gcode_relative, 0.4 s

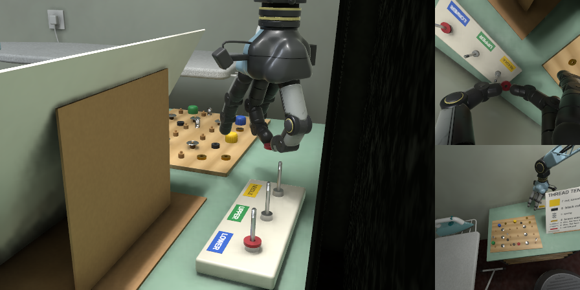R 785 60 857, 0 0 -100, -60 80 -1, 13, tips 0 -22 158, 30 106 170, 0 14 160, -30 106 170. Camera 843 -566 1077, -21 92 -34, 97 23 2

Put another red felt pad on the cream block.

G91 G1 X8.7 Y-73.4 Z-0.8 A-0.2 B0.2 C-1.9 S0.0
